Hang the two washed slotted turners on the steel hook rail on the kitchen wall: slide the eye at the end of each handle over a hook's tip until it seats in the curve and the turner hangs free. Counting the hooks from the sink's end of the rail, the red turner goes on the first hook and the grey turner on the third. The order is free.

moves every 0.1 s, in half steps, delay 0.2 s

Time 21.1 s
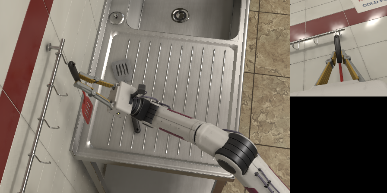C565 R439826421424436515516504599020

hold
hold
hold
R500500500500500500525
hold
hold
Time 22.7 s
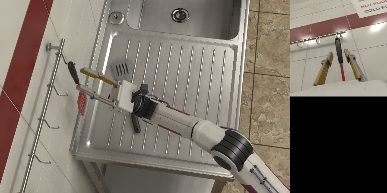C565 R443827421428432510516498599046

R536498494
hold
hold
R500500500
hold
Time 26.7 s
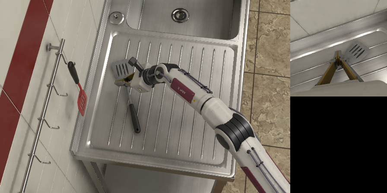C565 R459926467432569523531500595000

R525522507500494500500
R552510514500488500500
R586502520500476500500
R610500520500466500500
R627502517498458500500
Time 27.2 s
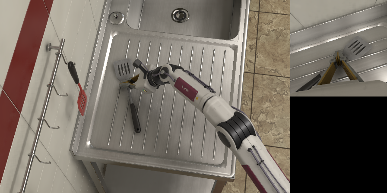C565 R464931469431569520527499596000

R631504508498456500500
R627502497498456500500
R622504488498456500500
R620502477498456500500
R619504469498456500500
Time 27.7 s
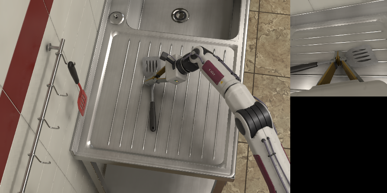C565 R490931471428569499498499600000

R619502459500456500500
R614502452500456500500
R596500450498462500500
R571498458498468500500
R536478472498472498500
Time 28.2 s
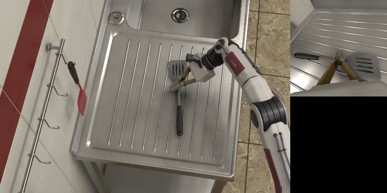C565 R515931463432569477467499594000

R505458485498472500540
R484454477498472500540
R475468459498472500540
R474480444500472500540
R471486436500470500530
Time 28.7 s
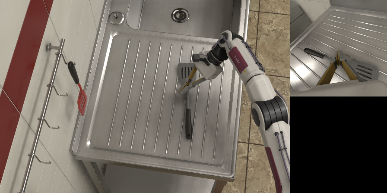C565 R520925457438569463448500585005

R458494419500466500500
R444500404500464500500
R444508406500468500500
R455510423498478500500
R474508453498488500500
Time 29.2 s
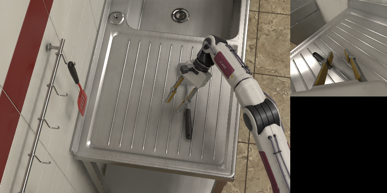C565 R513923443448569451431499573046

hold
R497502495500498500500
hold
hold
R516502501502490500505
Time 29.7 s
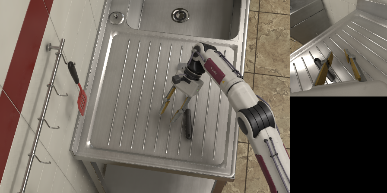C565 R507924433453569445424500565046

R534504504502482498500
R548506505502474498500
R550506505502472498500
R550506505503472496500
R552504505503472496500
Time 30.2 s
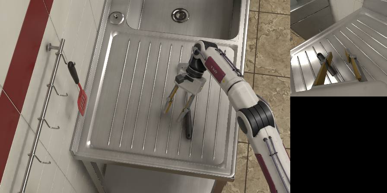C565 R512925433459570442418499557051

R552504505503472496500
R550506505502472498500
R542512506502476498500
R532518504502482498500
R518522501
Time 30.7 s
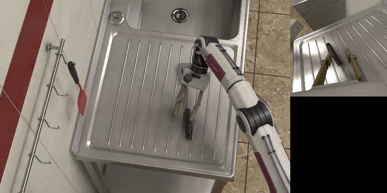C565 R523926435473572436408500539051

R508526499500494500478
R502522498
R500516500
hold
hold
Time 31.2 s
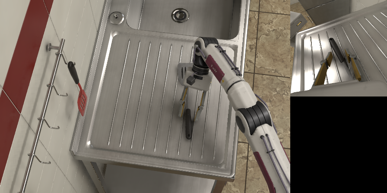C565 R526931435478573435405500532051

hold
R500502500500500500496
hold
hold
hold
